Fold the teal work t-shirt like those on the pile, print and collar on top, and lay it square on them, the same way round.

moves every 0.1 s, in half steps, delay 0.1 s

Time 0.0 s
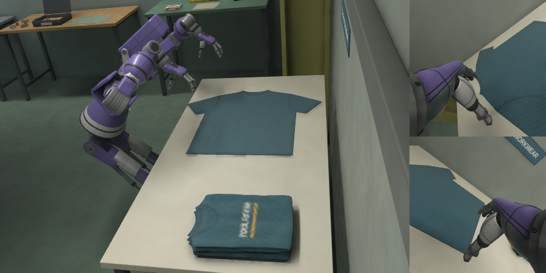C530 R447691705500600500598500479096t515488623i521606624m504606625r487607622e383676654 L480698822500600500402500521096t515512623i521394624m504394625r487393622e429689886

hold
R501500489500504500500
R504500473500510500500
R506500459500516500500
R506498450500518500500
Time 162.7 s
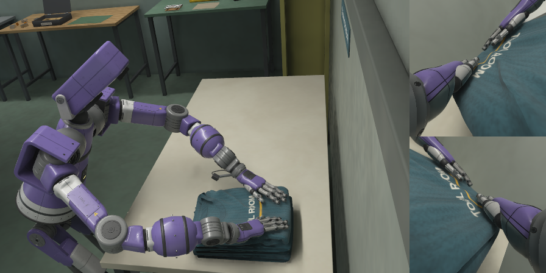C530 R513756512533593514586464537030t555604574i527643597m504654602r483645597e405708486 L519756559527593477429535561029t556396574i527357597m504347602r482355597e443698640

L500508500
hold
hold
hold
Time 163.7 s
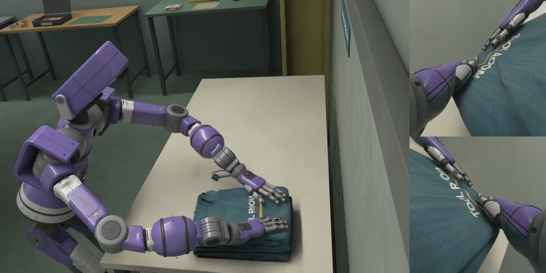C530 R513754512533593514586464537030t555604574i527643597m504654602r483645597e404707485 L519754559527593477429536561029t556396574i527357597m504347602r482355597e443696641

R500466500 L500466500e507476510
R500466500 L500468500e507478510
R500468500 L500468500e505480509
R500474500 L500472500e504484506
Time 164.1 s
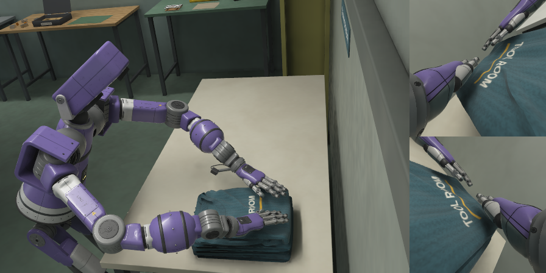C530 R513747512533593514586464537030t555604574i527643597m504654602r483645597e404704482 L519747559527593477429536561029t556396574i527357597m504347602r482355597e444692643

R500478500 L500476500e502486505
R500488500 L500488500e501492503
Le500496500
hold
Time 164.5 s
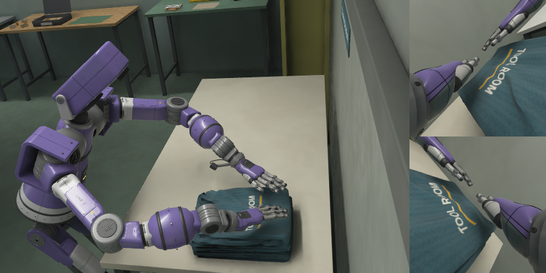C530 R513743512533593514586464537030t555604574i527643597m504654602r483645597e404703482 L519743559527593477429536561029t556396574i527357597m504347602r482355597e445690643

hold
R494488493499498502500 L496488509
R488474488 L493474521
R481464480 L488464532
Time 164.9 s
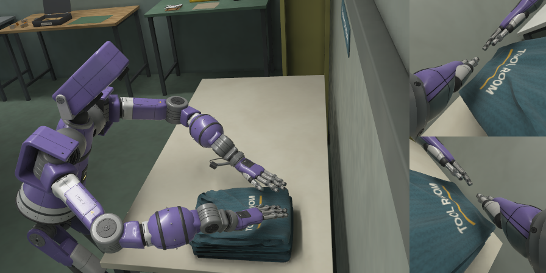C530 R512740510533593514586465538030t555604574i527643597m504654602r483645597e403702480 L518740561527593477429536561029t556396574i527357597m504347602r482355597e444689646

R475468477 L482466538500502500500
R470468470501500503500e474478466 L479468545
R463470465 L476470553502502501500
R460470464499498502500 L471474557e481470560
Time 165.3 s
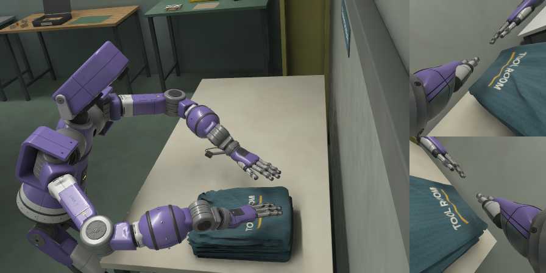C530 R506733505532594514586465538030t555604574i527643597m504654602r483645597e398698473 L514733570527593477430536561029t556396574i527357597m504347602r482355597e442685657

R454474461498498504500 L469478563501502503500e476470562
R450476459 L467482566501502503500
R448478456 L464486569501502503500
R443482456498498504500 L460490572501504503500
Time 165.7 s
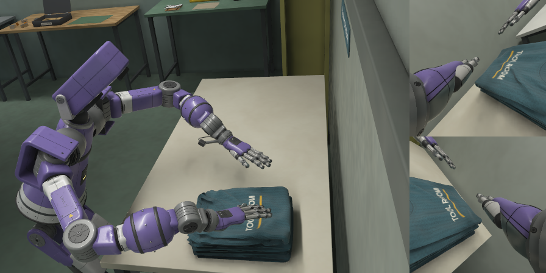C530 R496729496531594513586467539030t555604574i527643597m504654602r483645597e388695466 L507729584526594477430534562029t556396574i527357597m504347602r482355597e435680671

R443484456 L459492574
R443486456 L461496575501502503500
R441492455500500504500 L459500574501502503500
R441492457 L460502572
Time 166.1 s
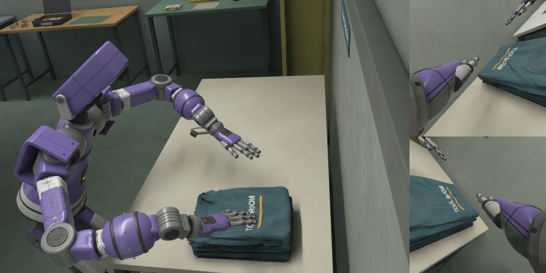C530 R483726487529595513586468539030t555604574i527643597m504654602r483645597e376690460 L499728599525594477431534564029t556396574i527357597m504347602r482355597e425677684

R442494460500498504500 L461506570502502501500
R443496461 L463508566
R444500463499498502500 L464510563501502503500
R447502467499498502500 L466512559501502503500
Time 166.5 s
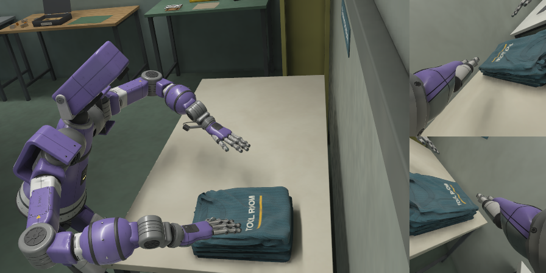C530 R471725479527595513586470540030t555604574i527643597m504654602r483645597e364685457 L491730614524594478431533565029t556396574i527357597m504347602r482355597e413676693

R449504468 L465514557501502503500
R454504472500500504500 L468514551501502503500
R456506475 L472514546
R460508482 L476514542
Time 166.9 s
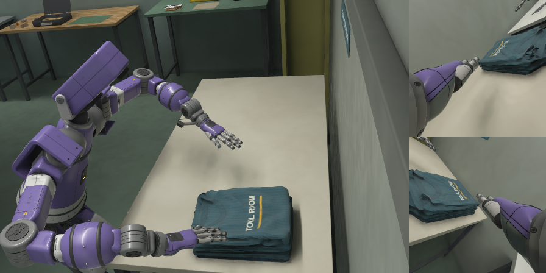C530 R461726473526596512587472541030t555604574i527643597m504654602r483645597e355679455 L484732625523595478432532566029t556396574i527357597m504347602r482355597e403675699

R467508485499498502500 L480514535502502501500
R480504491 L487508518
hold
hold
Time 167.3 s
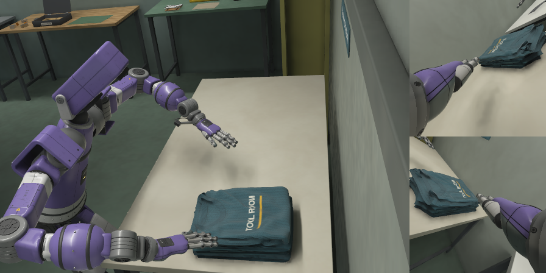C530 R456727471525596512587472542030t555604574i527643597m504654602r483645597e352676455 L481734629523595478432531567029t556396574i527357597m504347602r482355597e399674701

L502500501
hold
L500500500
hold
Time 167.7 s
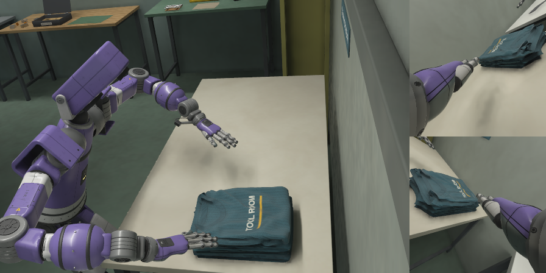C530 R456727471525596512587472542030t555604574i527643597m504654602r483645597e352676455 L481734629522595478432531567029t556396574i527357597m504347602r482355597e399674701

hold
hold
hold
hold
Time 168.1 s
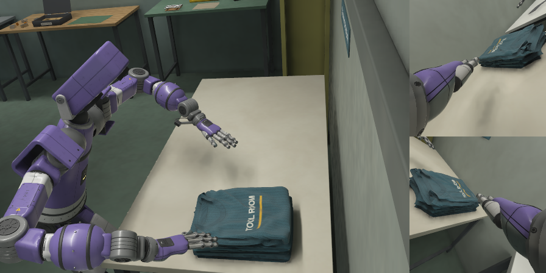C530 R456727471525596512587472542030t555604574i527643597m504654602r483645597e352676455 L481734629522595478432531567029t556396574i527357597m504347602r482355597e399674700

hold
hold
hold
hold
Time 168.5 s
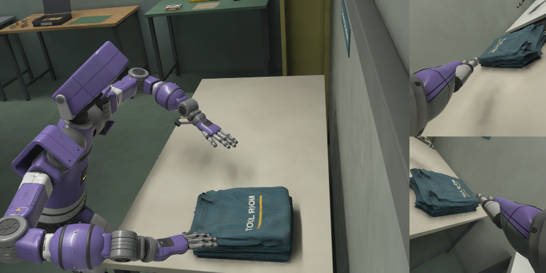C530 R456727471525596512587472542030t555604574i527643597m504654602r483645597e352676455 L481734629522595478432531567029t556396574i527357597m504347602r482355597e399674700

done
